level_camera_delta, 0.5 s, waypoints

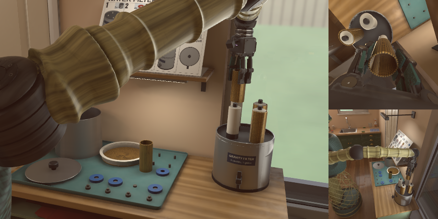R 284 249 1230, 0 100 0, -41 0 91, 48. Base. Camera 631, 1 30 96, 100 -3 0

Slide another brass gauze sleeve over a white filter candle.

R501559499499500500490 B500500500
